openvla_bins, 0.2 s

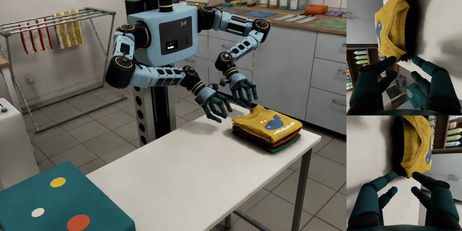R 203 -4 1294, 68 72 -17, 35 -52 -78, 30, tips 18 -23 131, 19 23 131, -19 23 131, -19 -23 131. L 326 -64 1387, 45 82 -35, -35 52 78, 31, tips 18 23 131, 19 -23 131, -19 -23 131, -19 23 131. Base. Camera 688, -6 -88 -47

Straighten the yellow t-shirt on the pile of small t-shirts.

127 123 125 132 127 130 101 128 118 128 128 137 129 128 138 128 128 118 128 128 122 125 130 127 132 102 128 137 128 128 118 128 128 118 128 128 138 128 128 128 128
